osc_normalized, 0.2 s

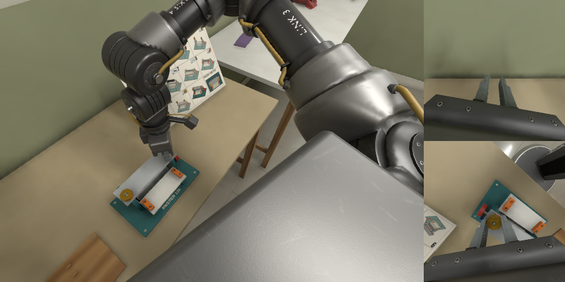R 420 -110 926, 0 -1 -100, -92 39 0, 29. L 616 422 990, 81 7 -58, 9 -100 0, 21. Base. Camera 109 -42 1389, 47 -35 -81, -59 -80 0

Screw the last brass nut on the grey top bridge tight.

[0.000, 0.003, -0.001, 0.006, -0.003, -0.624, 0.98, 0.000, 0.000, 0.000, 0.000, 0.000, 0.000, 0.62, 0.000, 0.000, 0.000]
